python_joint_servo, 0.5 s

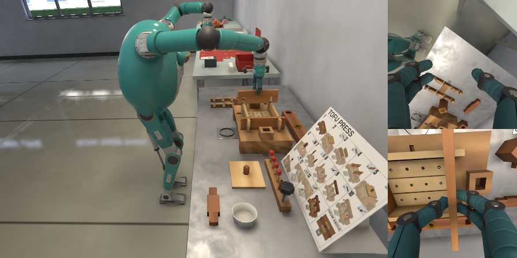R joints 96 57 -92 78 104 -73 -52, 554 -238 938, 3 5 -100, 1 100 5, 6, tips 0 -12 144, 12 11 146, -12 11 146. L joints 77 102 -52 130 -68 92 80, 310 332 1068, 0 0 -100, 86 51 0, 60, tips 0 39 146, 12 -38 147, -12 -38 147. Torso joints 482. Base. Camera 290 -1419 1418, -6 86 -51, 100 4 -5
right.servo_j([1.678, 1.002, -1.609, 1.356, 1.820, -1.272, -0.901])
right.gripper.move(0.006)
right.move_thumb(0.000, -0.012, 0.144)
right.move_index(0.012, 0.011, 0.146)
right.move_middle(-0.012, 0.011, 0.146)
left.servo_j([1.351, 1.781, -0.909, 2.263, -1.195, 1.602, 1.401])
left.gripper.move(0.060)
left.move_thumb(0.000, 0.039, 0.146)
left.move_index(0.012, -0.038, 0.147)
left.move_middle(-0.012, -0.038, 0.147)
torso.move(0.482)
base.move(0.000, 0.000, 0.000)

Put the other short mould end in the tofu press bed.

right.servo_j([1.611, 0.972, -1.613, 1.341, 1.781, -1.211, -0.891])
right.gripper.move(0.000)
right.move_thumb(0.000, 0.008, 0.133)
right.move_index(0.012, -0.007, 0.138)
right.move_middle(-0.012, -0.006, 0.139)
left.gripper.move(0.061)
